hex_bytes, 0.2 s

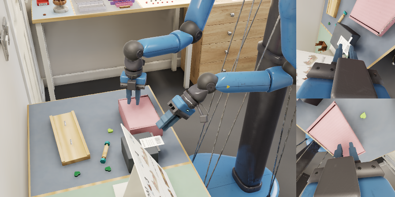R -59 795 1121, -2 100 0, -99 -2 15, 24. L 51 791 957, -70 68 -21, 54 70 46, 22. Base. Camera 914, 0 57 82, 100 0 0

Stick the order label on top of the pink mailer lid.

87C8937CE7F8818800FFF73383573699384DA30C41800800800
